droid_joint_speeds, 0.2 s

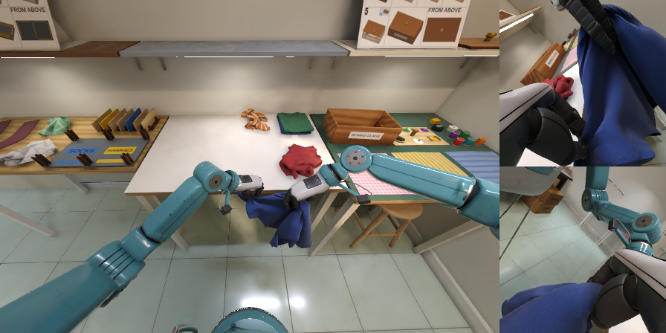R joints 72 53 -80 102 115 -56 -66, 426 -141 873, -3 17 -98, -14 97 18, 0, tips -4 50 117, 19 33 118, 7 53 128. L joints 40 12 -43 93 45 -63 -19, 501 -24 825, 8 -14 -99, -45 88 -16, 0, tips 2 -38 123, 20 -45 124, 7 -54 127. Torso joints 283. Base. Head -1 46. Camera 160 1 1339, 70 -1 -72, -2 -100 0

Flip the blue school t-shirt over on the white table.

[0.00, 0.00, 0.00, 0.00, 0.00, 0.00, 0.00, 1.00, 0.000, 0.000, 0.000, 0.000, 0.000, 0.000, 0.000, 0.000, 0.000, 0.00, 0.00, 0.00, 0.00, 0.00, 0.00, 0.00, 1.00, 0.000, 0.000, 0.000, 0.000, 0.000, 0.000, 0.000, 0.000, 0.000, 0.000, 0.000, 0.000, 0.00, 0.00, 0.00]
